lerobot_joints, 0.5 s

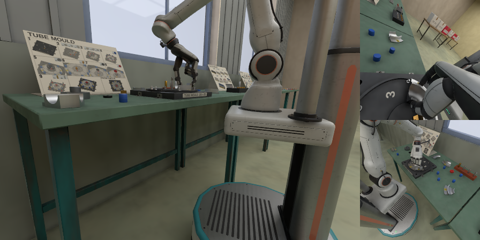R joints 1 8 111 -57 114 113, 424 -93 889, -1 1 -100, -84 -55 0, 31, tips 22 30 176, 22 101 178, 9 64 89, -14 61 79, -31 60 72. Torso joints 378. Base. Camera 135 793 888, 33 -92 -21, -94 -34 3
{"j1.pos": 0.6, "j2.pos": 7.6, "j3.pos": 111.1, "j4.pos": -56.9, "j5.pos": 114.3, "j6.pos": 112.8, "grip.pos": 22, "thumb_x.pos": 22.1, "thumb_y.pos": 30.3, "thumb_z.pos": 176.3, "index_x.pos": 21.7, "index_y.pos": 100.5, "index_z.pos": 178.0, "middle_x.pos": 9.2, "middle_y.pos": 63.7, "middle_z.pos": 88.9, "ring_x.pos": -14.3, "ring_y.pos": 60.7, "ring_z.pos": 79.3, "little_x.pos": -31.2, "little_y.pos": 59.6, "little_z.pos": 72.0, "t1.pos": 377.9, "forward.pos": 0.0, "left.pos": 0.0, "turn_left.pos": 0.0}

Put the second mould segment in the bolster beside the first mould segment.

{"j1.pos": 0.5, "j2.pos": 8.5, "j3.pos": 111.9, "j4.pos": -55.7, "j5.pos": 112.0, "j6.pos": 114.6, "grip.pos": 11, "thumb_x.pos": 25.4, "thumb_y.pos": 65.0, "thumb_z.pos": 166.5, "index_x.pos": 26.4, "index_y.pos": 65.4, "index_z.pos": 167.0, "middle_x.pos": 9.2, "middle_y.pos": 63.8, "middle_z.pos": 88.8, "ring_x.pos": -14.7, "ring_y.pos": 60.8, "ring_z.pos": 79.2, "little_x.pos": -30.5, "little_y.pos": 59.2, "little_z.pos": 72.5, "t1.pos": 378.1, "forward.pos": 0.0, "left.pos": 0.0, "turn_left.pos": 0.0}
